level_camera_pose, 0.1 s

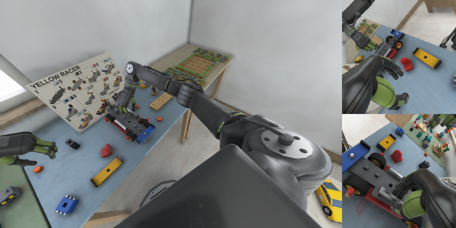R -219 489 405, 1 100 -1, -60 0 -80, 12, tips 15 31 124, 24 58 125, 6 58 125, -10 42 59, -21 41 53. L -441 404 125, 0 100 1, -84 0 -54, 38, tips 15 -20 124, 23 -73 126, 6 -73 125, -10 -40 66, -22 -39 59. Base. Camera 583, 0 78 62, 100 0 0
R445622351501600499440500420012t500500500i500500500m500500500r500500500l500500500 L390601281500600501416500446038t500500500i500500500m500500500r500500500l500500500 B500500500

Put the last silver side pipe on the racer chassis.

R445622351501600499440500420000t501508498i499497500m500496499l500500501 Lm500501500
